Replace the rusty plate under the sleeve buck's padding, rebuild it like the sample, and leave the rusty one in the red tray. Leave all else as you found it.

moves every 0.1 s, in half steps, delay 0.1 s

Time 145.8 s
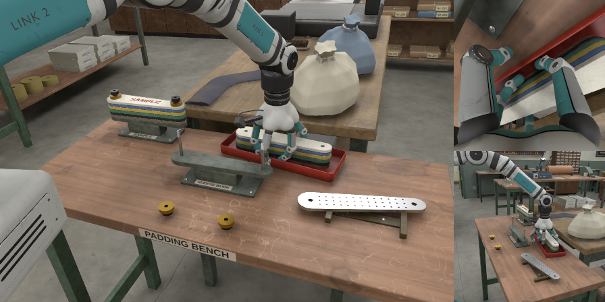C532 R524629449500600501550499586126t500445647i529490649m545563648r453565647l484493647e471511381

Ri505499499
Ri502498499
Ri498499500
R498496499i497500499m500500499r500500499
R498486499m500501499l499501499
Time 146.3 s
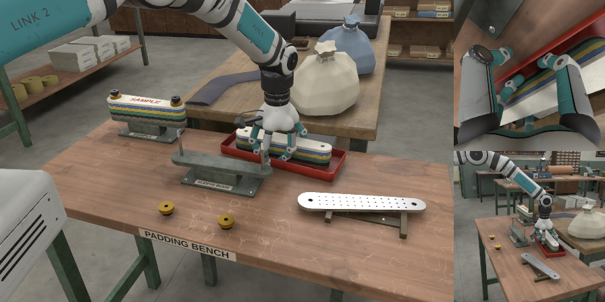C532 R524629449500600501550499586125t500445647i533489648m545562648r453564647l484493647e471511381

R499472497
R499450497
R499432497i500500499
R499418497
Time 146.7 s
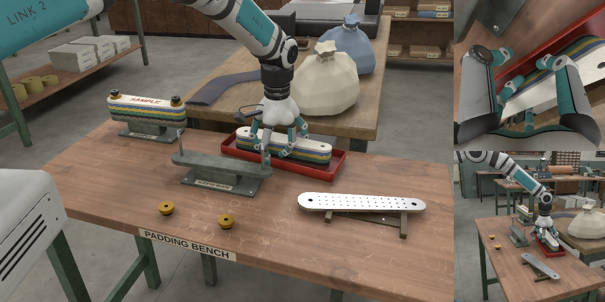C532 R524623449500600501550499586125t500445647i531490647m545563647r453564647l483494646e470506380

R497412497
R501408492498498499500
R507412485
R519428467500494500500
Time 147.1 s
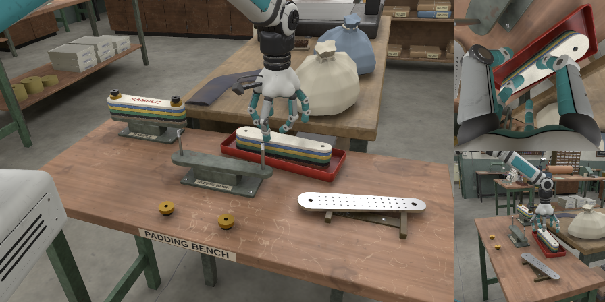C532 R524605448500600501550499587126t500445647i531490647m545563647r453564647l483494646e468495377

R532448444499490502500
R547470427499488502500
R554488415500486500500
R557498409500484500500
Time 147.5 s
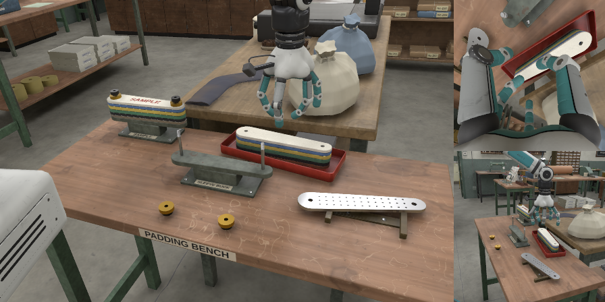C532 R529594440500600500545500589126t500445647i531490646m545563647r453564647l483494646e469485370

R555498408498484499500
R555498408498484499500
R556500411500484500500
R554510410500486500500
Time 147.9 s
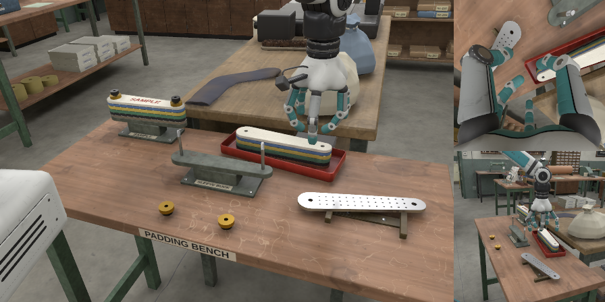C532 R543594418500600500533500594126t500445647i531490646m545563647r453564647l483494646e475481361

R552522414498486499500
R545546426498488499500
R535568441501490498500
R524574456501492498500
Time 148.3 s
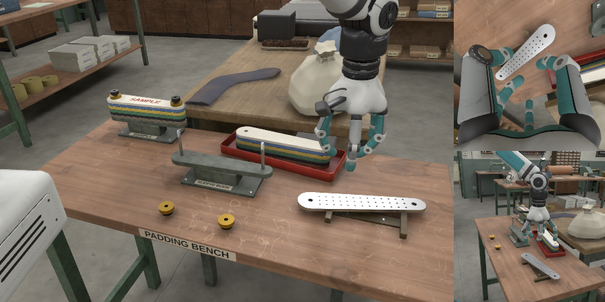C532 R555599401499600500523500597126t500445647i531490646m545563647r453564647l483494646e482484354

R517566468498494499500
R510546478
R506528487501498498500
hold
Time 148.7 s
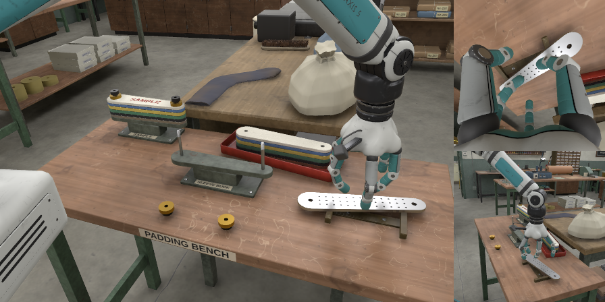C532 R559614393499600500518500598126t500445647i531490646m545563647r453564647l483494646e487492352

R497502497
hold
hold
R508496497
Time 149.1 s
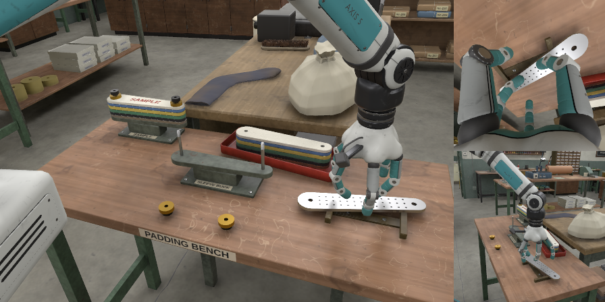C532 R560616393500600500518500598126t500445647i531490646m545563647r453564647l483494646e488492352

R516498494
R519506493
R515516496
R506530496
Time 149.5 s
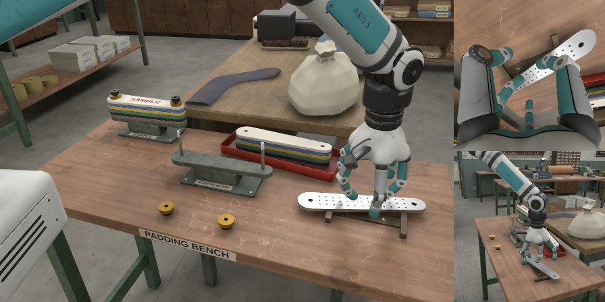C532 R563616392500600500518500598126t500445647i531490646m545563647r453564647l483494646e489495352

R501540498
R498538499
R498530499
R497520501
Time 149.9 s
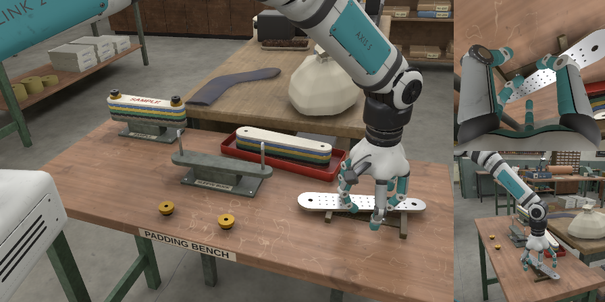C532 R564625392500600500518500598126t500445647i531490646m545563647r453564647l483494646e491501353

R497514501
R499506502
hold
hold
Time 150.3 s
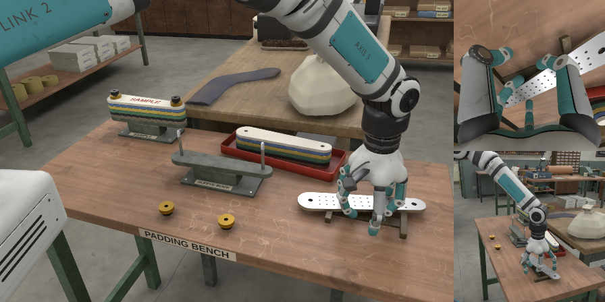C532 R564628392500600500518500598126t500445647i531490646m545563647r453564647l483494646e492504353

hold
Ri495501501m493490502r507491502l505502500
hold
Rm493490502r507490502
Ri495502501m493490501r507490501l505502500
Ri495502500m494490500r507490500l505502499
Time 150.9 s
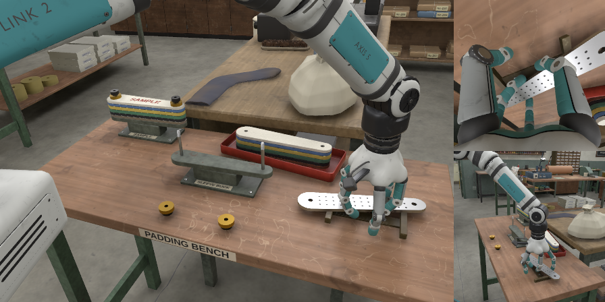C532 R564628392500600500518500598112t500445647i527491648m539555649r459556648l487496647e492504353

Ri495502500m494490500r507490500l505502499
Ri496503500m495489500r507490500l504504499
Ri496504501m495489500r506490500l504506499
Ri497506500r505490499
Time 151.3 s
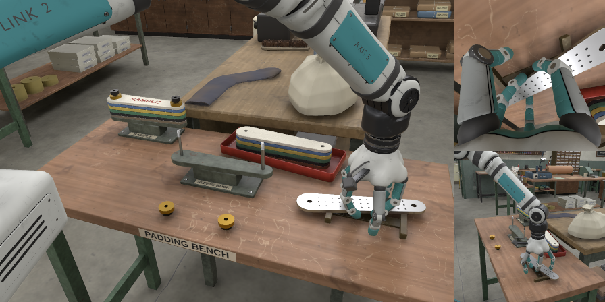C532 R564628392500600500518500598103t500445647i523490649m536550649r465550649l490494647e492504353

Ri497508500r505490500l503507498
Ri498509500r504490500l502508498
hold
hold
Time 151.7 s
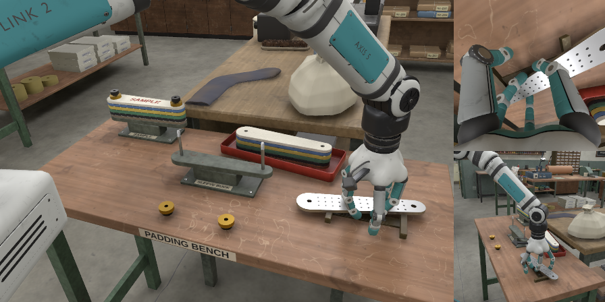C532 R564628392500600500518500598101t500445647i522491651m535550649r466549649l491493648e492504353

hold
hold
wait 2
R498494499
R498488499
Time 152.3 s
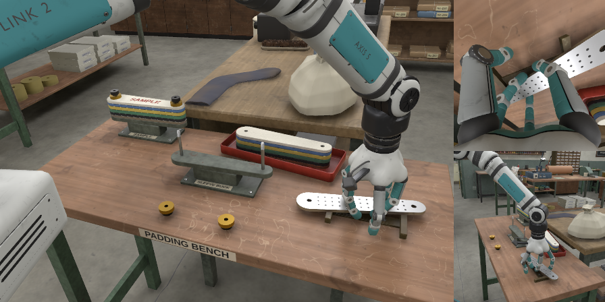C532 R564628392500600500518500598101t500445647i522492651m535550649r466548649l491493648e492504353

R498476499
R498466499
R498468499
R497476497
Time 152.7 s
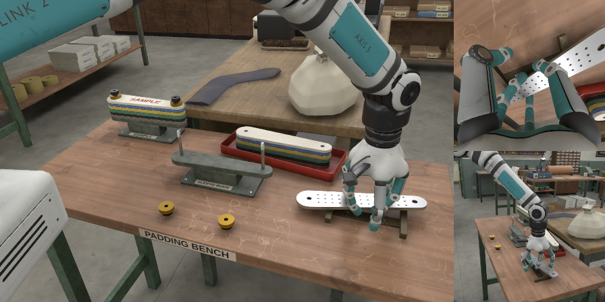C532 R564624392500600500518500598101t500445647i523491652m535550649r466548649l491493648e491501353

hold
hold
R498496499
hold
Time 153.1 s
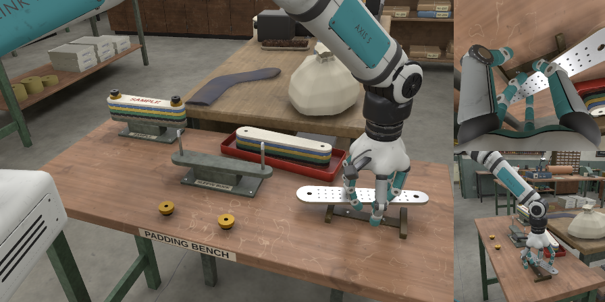C532 R564622392500600500518500598101t500445647i523492652m535550649r466548649l491493648e491499352

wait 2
R498490499
R498480499
R498464499501500503500
R498450499
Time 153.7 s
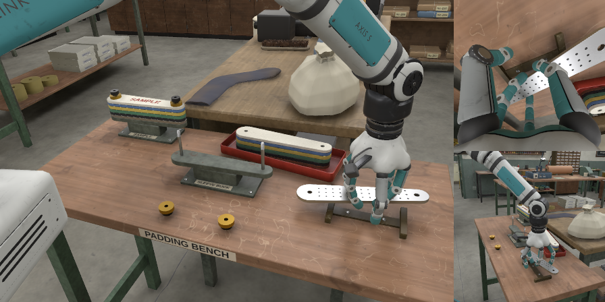C532 R564620392500600500518500598101t500445647i523492652m535550649r466548649l491493648e490498352

R499432497501500503500
R496424498503500503500
R490422502503502503500
R480430506
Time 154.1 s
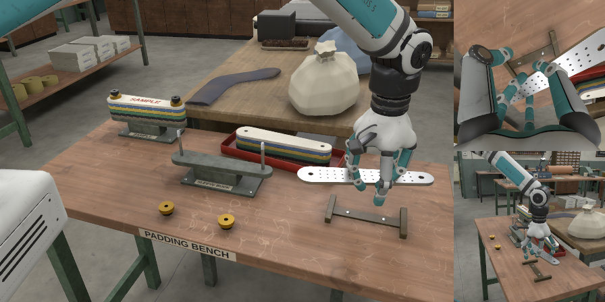C532 R564608392498600501518499598101t500445647i523492652m535550649r466548649l491493648e488491351

R463446514501502503500
R449462521501504503500
R434478525501506503500
R425490530500506500500
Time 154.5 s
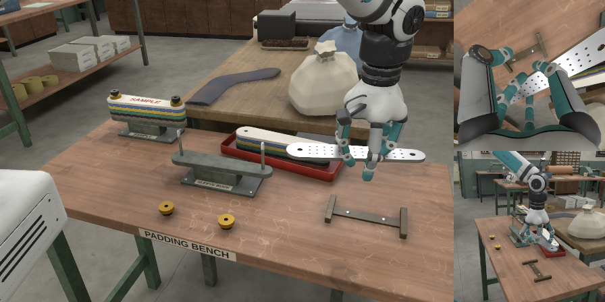C532 R557597395497600501520499598101t500445647i523492652m535550649r466548649l491493648e482482350

R419496533500506500500
R419496533502506501500
R420496532502506501500
R420496532501506503500
